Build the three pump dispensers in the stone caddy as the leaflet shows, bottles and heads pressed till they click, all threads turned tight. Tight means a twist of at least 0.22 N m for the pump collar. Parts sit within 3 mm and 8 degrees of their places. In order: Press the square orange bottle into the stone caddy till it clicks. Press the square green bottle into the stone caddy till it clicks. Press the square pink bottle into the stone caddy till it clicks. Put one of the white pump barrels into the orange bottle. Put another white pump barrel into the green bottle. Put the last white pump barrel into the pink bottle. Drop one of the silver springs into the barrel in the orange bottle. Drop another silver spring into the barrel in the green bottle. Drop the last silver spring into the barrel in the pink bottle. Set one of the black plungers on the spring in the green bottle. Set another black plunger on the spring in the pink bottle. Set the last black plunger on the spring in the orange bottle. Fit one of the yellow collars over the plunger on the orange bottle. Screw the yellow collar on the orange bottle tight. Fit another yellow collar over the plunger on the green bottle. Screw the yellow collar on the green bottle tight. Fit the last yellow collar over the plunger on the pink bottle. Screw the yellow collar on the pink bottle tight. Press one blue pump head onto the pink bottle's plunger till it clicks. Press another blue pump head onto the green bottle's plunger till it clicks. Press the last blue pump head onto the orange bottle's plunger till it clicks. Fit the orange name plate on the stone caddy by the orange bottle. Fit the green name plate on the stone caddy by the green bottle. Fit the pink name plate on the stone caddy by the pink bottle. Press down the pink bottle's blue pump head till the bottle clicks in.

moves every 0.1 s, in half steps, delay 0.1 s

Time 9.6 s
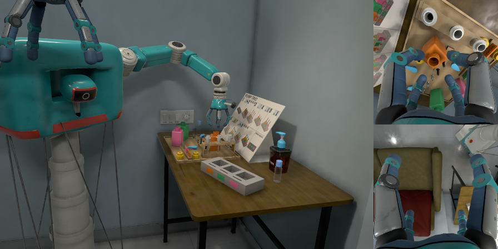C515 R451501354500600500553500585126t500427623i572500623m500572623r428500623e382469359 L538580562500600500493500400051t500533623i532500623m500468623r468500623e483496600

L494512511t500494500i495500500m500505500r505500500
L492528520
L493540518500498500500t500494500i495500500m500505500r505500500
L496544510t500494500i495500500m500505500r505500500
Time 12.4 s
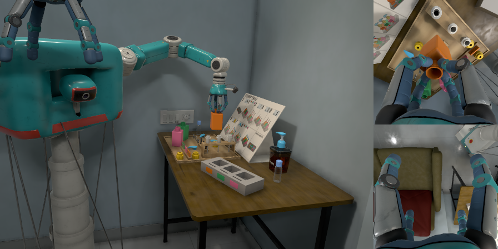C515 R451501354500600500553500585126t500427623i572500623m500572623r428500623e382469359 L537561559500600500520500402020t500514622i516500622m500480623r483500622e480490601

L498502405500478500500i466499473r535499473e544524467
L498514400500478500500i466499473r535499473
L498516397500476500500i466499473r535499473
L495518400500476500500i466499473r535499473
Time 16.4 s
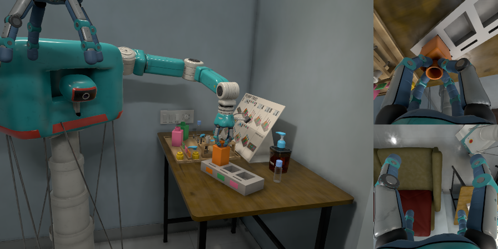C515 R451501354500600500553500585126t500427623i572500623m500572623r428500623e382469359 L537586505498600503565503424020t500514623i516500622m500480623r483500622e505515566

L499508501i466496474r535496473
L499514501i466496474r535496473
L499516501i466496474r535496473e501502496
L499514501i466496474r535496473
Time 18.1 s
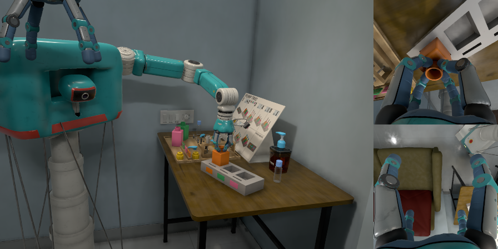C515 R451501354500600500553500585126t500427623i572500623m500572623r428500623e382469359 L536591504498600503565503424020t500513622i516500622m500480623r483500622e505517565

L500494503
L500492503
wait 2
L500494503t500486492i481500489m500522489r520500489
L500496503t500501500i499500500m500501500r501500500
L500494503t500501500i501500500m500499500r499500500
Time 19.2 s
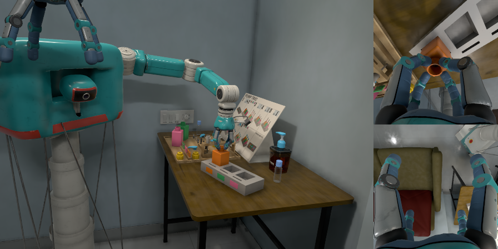C515 R451501354500600500553500585126t500427623i572500623m500572623r428500623e382469359 L537585505498600503565503424030t500519622i520500622m500475623r478500623e505514566

L476442555i512500501m500491500r489500500
L467460579t500508500m500495500
L460482592
L460492598499500499500
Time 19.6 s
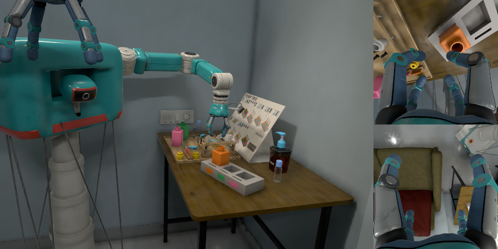C515 R451501354500600500553500585126t500427623i572500623m500572623r428500623e382469359 L530577521498600503565503424052t500532623i531500623m500467623r468500623e498506582

L460496598
L460498598i501500500
L460496598
L461496599
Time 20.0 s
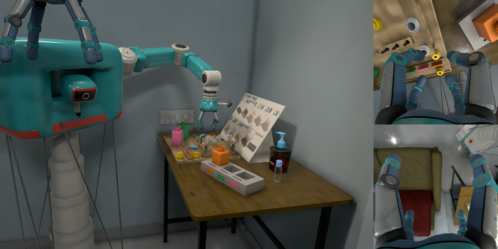C515 R451501354500600500553500585126t500427623i572500623m500572623r428500623e382469359 L522577543499600502565502424052t500532623i532500623m500467623r468500623e484496598

L461496596499500499500
L460496598
L460496598
L461496599
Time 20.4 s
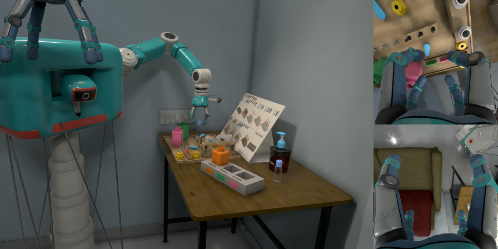C515 R451501354500600500553500585126t500427623i572500623m500572623r428500623e382469359 L513576565500600502565501424052t500532623i533500623m500467623r468500623e469482606

L461496596497500500500
L461496596e442456508
L461496599
L461496596
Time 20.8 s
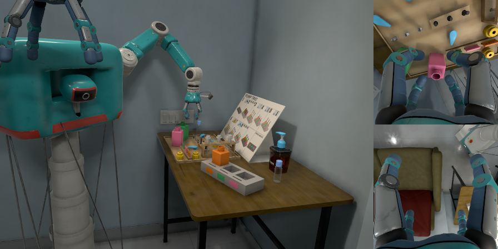C515 R451501354500600500553500585126t500427623i572500623m500572623r428500623e382469359 L505576586500600500565500424052t500532623i533500623m500467623r468500623e456472607

L461498596500500497500
L464506591
L467514582500500500500
L479522555
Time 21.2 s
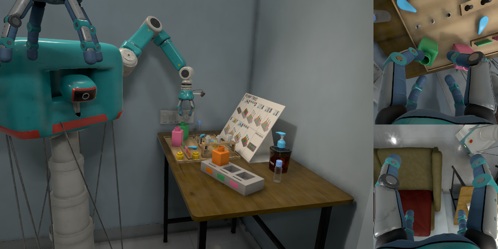C515 R451501354500600500553500585126t500427623i572500623m500572623r428500623e382469359 L497577606500600500565500424052t500532623i533500623m500467623r468500623e450468608

L489526528
L496516510
L499504504
hold
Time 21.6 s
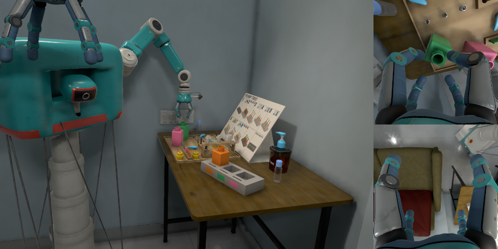C515 R451501354500600500553500585126t500427623i572500623m500572623r428500623e382469359 L495581610500600500565500424052t500532623i533500623m500467623r468500623e451470608

L499498499
hold
L499500499t500497500i496500500m500504500r503500500
L497512497t500496500i495500500r504500500
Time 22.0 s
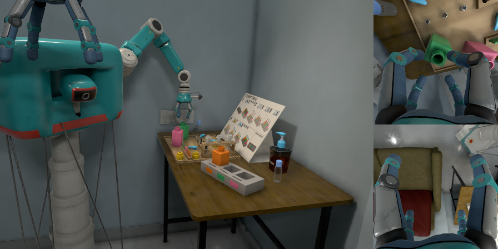C515 R451501354500600500553500585126t500427623i572500623m500572623r428500623e382469359 L495582610500600500565500424051t500532623i532500623m500467623r468500623e451470608

L494526494m500504500
L496538496t500496500i495500500m500504500r504500500
L497540497t500496500i495500500m500504500r504500500
L497534500t500496500i495500500m500504500
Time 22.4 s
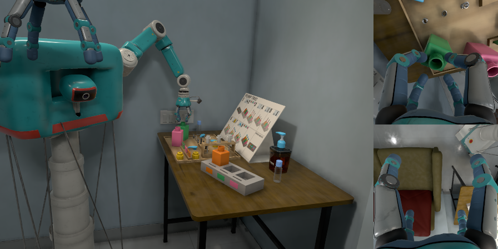C515 R451501354500600500553500585126t500427623i572500623m500572623r428500623e382469359 L495589609500600500565500424041t500526623i526500623m500472623r473500623e456473608

L499522501t500496500i495500500m500504500r504500500
L500510500t500496500i495500500m500504500r504500500
Lt500496500i495500500m500504500
Lt500496500i495500500m500504500r504500500
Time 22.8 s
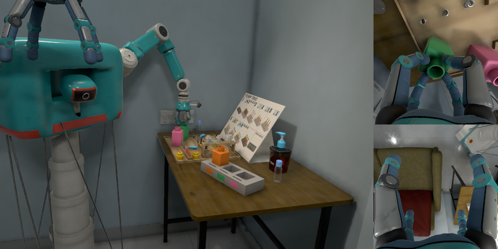C515 R451501354500600500553500585126t500427623i572500623m500572623r428500623e382469359 L494593609500600500565500424031t500522623i521500623m500477623r477500623e458475609

Lt500496500i495500500m500504500r504500500
Lt500496500i495500500m500504500
Lt500501500i495500500m500504500r504500500
Li500500499m500505500r499500500
Lt500499500i497500499m500501500r501500500
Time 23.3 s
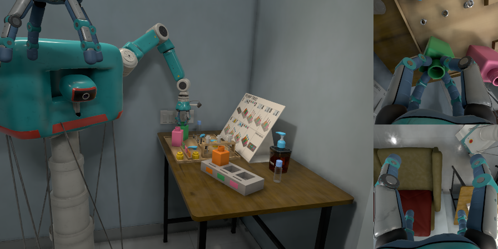C515 R451501354500600500553500585126t500427623i572500623m500572623r428500623e382469359 L494592609500600500565500424025t500520623i517500624m500481623r479500623e458475608

Lt500488495i483500491m500515492r516500492
Lt500480490i472500483m500525484r527500485
Lt500480489i472500482m500526483r527500483
Li474500483m500525485r527500484
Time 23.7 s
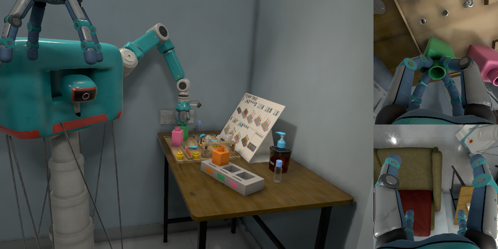C515 R451501354500600500553500585126t500427623i572500623m500572623r428500623e382469359 L494593609500600500565500424020t500518623i515500622m500484622r480500622e458475609

L499494501m500524485
L499476501
L500454500500502500500m500523486
L499428499500506500500e450466499
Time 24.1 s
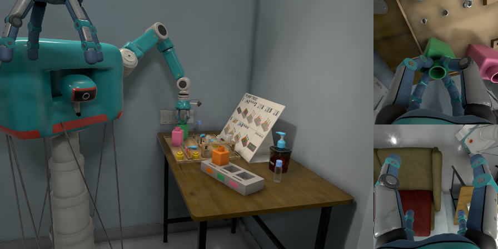C515 R451501354500600500553500585126t500427623i572500623m500572623r428500623e382469359 L495588609500600500564500424020t500518623i515500622m500484622r480500622e455472608

L497408497500508500500t500480488i473500482m500525484r529500482
L501400490500508500500t500477486i470500478m500528481r532500479
L507406476500508500500t500475484i467500475m500531478r534500476
L521430447499508501500t500474482i466500473m499532476r536500473
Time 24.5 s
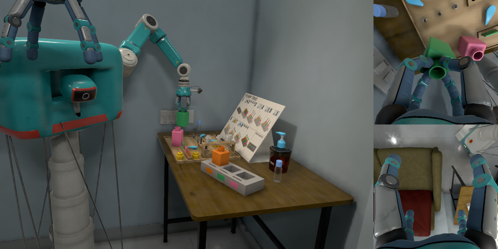C515 R451501354500600500553500585126t500427623i572500623m500572623r428500623e382469359 L495568606500600501560500420020t500518623i514500622m500485622r480500622e442464606

L535458422499508501500m499531477r536500474
L542480406500508500500i467500474m499531477
L543488402500508500500
L542492403500510500500e552534507
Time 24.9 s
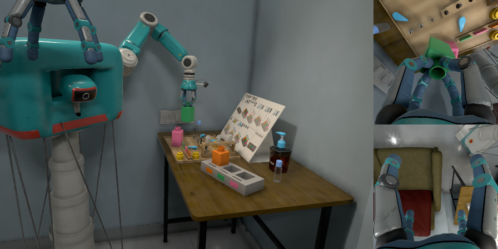C515 R451501354500600500553500585126t500427623i572500623m500572623r428500623e382469359 L504562587500600500555500416019t500517622i514500622m500485621r480500622e448464606

L543492402500510500500
L544492403499508499500
L543492405500508500500
L542492403500508500500m499531478
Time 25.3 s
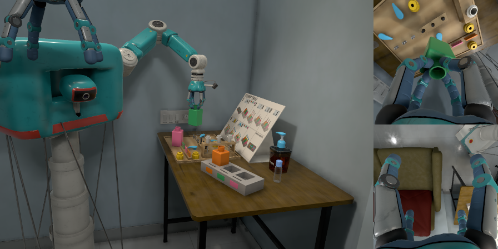C515 R451501354500600500553500585126t500427623i572500623m500572623r428500623e382469359 L514561565500600501549501413019t500517622i514500622m500485621r480500622e463475606

L542492403497508500500m499531478
L542492406499510499500m499531478
L542492403500510500500m498531477r536500473
L542492403500508500500m498531477
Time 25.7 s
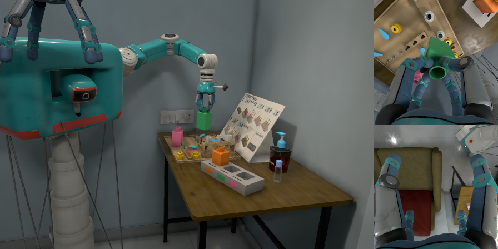C515 R451501354500600500553500585126t500427623i572500623m500572623r428500623e382469359 L523559544500600500543500410019t500517622i514500622m500485622r480500622e480491601

L542492403500508500500m498531478e577556436
L540492405500510500500m498531478
L540492405499510499500m498531478
L540492405500508500500m498531478
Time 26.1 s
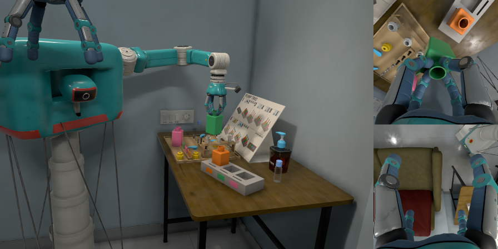C515 R451501354500600500553500585126t500427623i572500623m500572623r428500623e382469359 L533558522500600500536500407019t500517622i514500622m500485622r480500622e496502585

L543492405500508500500m498531478
L542494403499508499500m498531478
L540500405499508499500m498531478
L536520418499510499500m498530478
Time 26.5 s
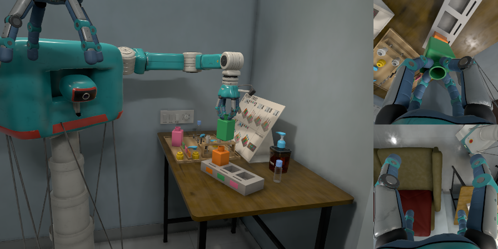C515 R451501354500600500553500585126t500427623i572500623m500572623r428500623e382469359 L542558500500600500531500405019t500517622i514500622m500485622r480500622e506508563

L531546432500510500500m498530478
L517570463501508499500m497530478
L506580489500506497500t499474482m497530478
L499568501499504499500t499474482m497530478
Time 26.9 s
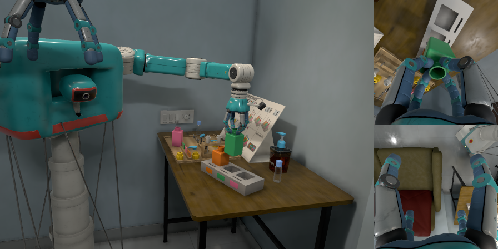C515 R451501354500600500553500585126t500427623i572500623m500572623r428500623e382469359 L547573490500600501525501403019t500517622i514500622m500485622r480500622e508515552

L497546503t499474482m497530478
L497522503t499474482m497530479
L499502501t499474482m497530479
Lt499474482m497530479
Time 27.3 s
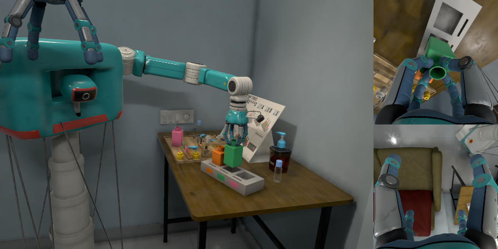C515 R451501354500600500553500585126t500427623i572500623m500572623r428500623e382469359 L547579491500600500524500403019t500517622i514500622m500485622r480500622e507519552

Lt499474482m497530479
L499496501500502500500t499474482m497530479
L499500501497504500500t499474482m497530479
L500504503496506501500t499474482m497530479
L500510503t499474482m497530479r537500472
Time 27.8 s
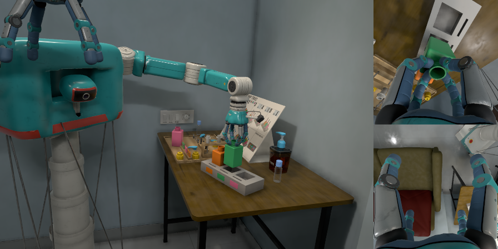C515 R451501354500600500553500585126t500427623i572500623m500572623r428500623e382469359 L547580491499600499521499402019t500517622i514500622m500485622r480500622e507519553

L500516500t499474482m497530479
L500520500t499474482m496530479
L499520501t499474482m496530479
L499522501t499474482i467500475m496530479
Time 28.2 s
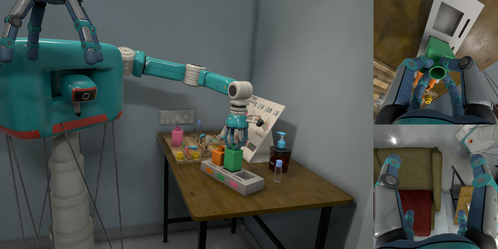C515 R451501354500600500553500585126t500427623i572500623m500572623r428500623e382469359 L547585491499600498521499402019t500517622i514500622m500485622r480500622e507521552

L499522501t499474482m496530479
L499520501t499474482m496530479
L500518500t499474482m496530479
L500516500t499474482i468500475m496530480
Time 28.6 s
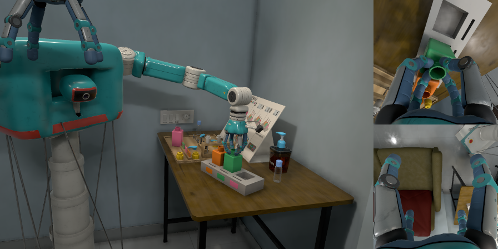C515 R451501354500600500553500585126t500427623i572500623m500572623r428500623e382469359 L547590491499600498521499402019t500517622i514500622m500485622r480500622e506524551

L499512501t499474482m496530480
L499512501t499474481m496530479r536500473
L499518501t499474481m496530479
L499522501500500500500m496530479
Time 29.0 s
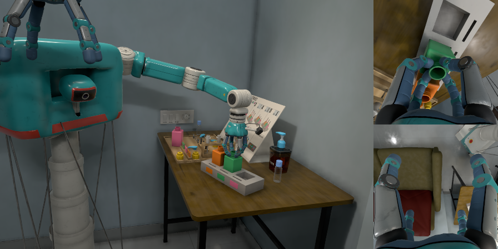C515 R450501354500600500553500585126t500427623i572500623m500572623r428500623e382469359 L547591491500600498521498402019t500517622i514500622m500484622r480500622e506525551

L499526501t500475484i466500473m500532475r535500475
L500528500
hold
L500528500
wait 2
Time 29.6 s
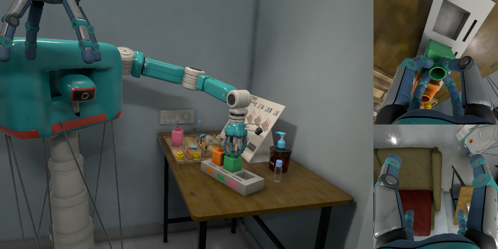C515 R450501354500600500553500585126t500427623i572500623m500572623r428500623e382469359 L547591491500600498521498402019t500517622i514500622m500485621r480500622e506525551

L500518500
L500506500
L500498500
L500492500
hold
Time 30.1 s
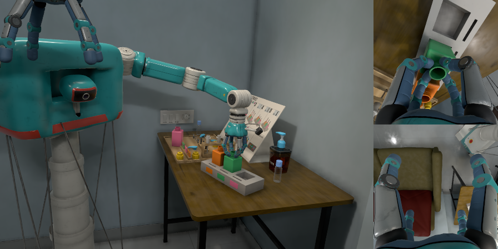C515 R451501354500600500553500585126t500427623i572500623m500572623r428500623e382469359 L547591491499600498521499402019t500517622i513500622m500485621r480500622e506524551

hold
L500494500t500480489i473500482m500525484r529500483
Lt500493497i490500495m500510496r511500496
Lt500501500i501500500m500499500r499500500
L500488500t500502500i502500500m500498500r498500500
L500472500t500503499i502500499m500498499r497500499
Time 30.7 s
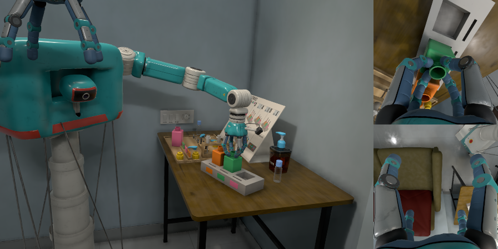C515 R451501354500600500553500585126t500427623i572500623m500572623r428500623e382469359 L547591491499600498521498402024t500520623i516500623m500482622r477500623e506524551

L497454503t500504499i503500499m500497499r497500499
L485442521t500512500i515500500m500486500r489500499
L469440546i515500501m500487501r490500500
L457458567t500508501i513500501r494500501
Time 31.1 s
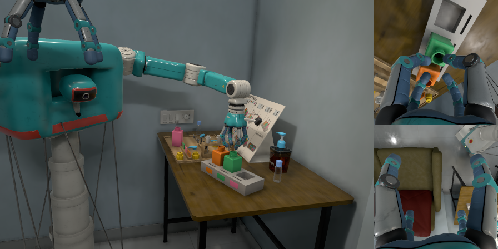C515 R451501354500600500553500585126t500427623i572500623m500572623r428500623e382469359 L544579496500600498521498402043t500529622i526500622m500472622r469500622e506518559

L447480580m500495501
L441492585
L441496585501500501500
L444496585
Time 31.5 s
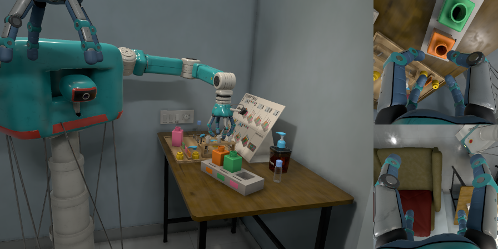C515 R451501354500600500553500585126t500427623i572500623m500572623r428500623e382469359 L532577514500600498521498402051t500532623i532500623m500468623r467500623e500512579

L444496585
L443496587501500499500
L443496587
L444496585
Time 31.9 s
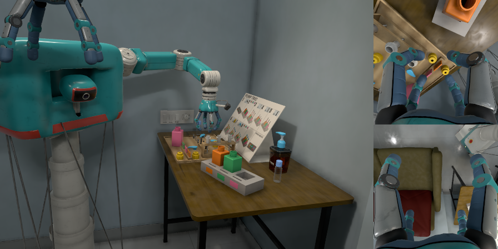C515 R451501354500600500553500585126t500427623i572500623m500572623r428500623e382469359 L520576533501600499521499402051t500532623i532500623m500468623r468500623e488502596

L444496585501500501500
L446496584
L444496585
L444496585
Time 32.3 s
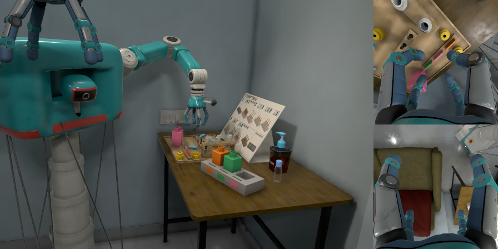C515 R451501354500600500553500585126t500427623i572500623m500572623r428500623e382469359 L507576552500600499521499402051t500532623i532500623m500468623r468500623e473485605

L444496585
L446496584501500499500e436430499
L446498584e441440495
L450506580
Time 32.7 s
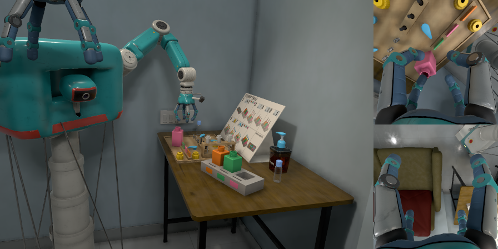C515 R451501354500600500552500585126t500427623i572500623m500572623r428500623e382469359 L495576571501600500520500402051t500532623i532500623m500468623r468500623e458469605

L455514568
L471522547
L485526527
L493518510
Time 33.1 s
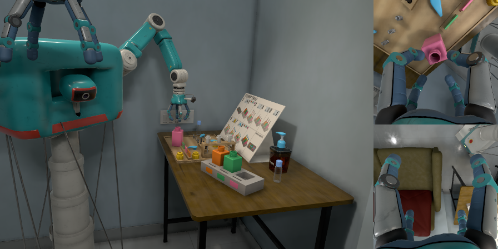C515 R451501354500600500553500585126t500427623i572500623m500572623r428500623e382469359 L488581582500600499520499402051t500532623i532500623m500468623r468500623e455466604

L497504503
hold
hold
hold
hold
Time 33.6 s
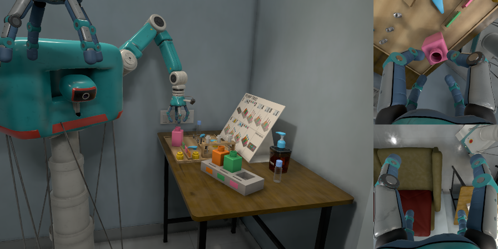C515 R451501354500600500553500585126t500427623i572500623m500572623r428500623e382469359 L488581582500600500520500402051t500532623i532500623m500468623r468500623e456466604

L500498500
L501498499
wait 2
L499498501
hold
L499506501t500495500i496500500m500505500r505500500
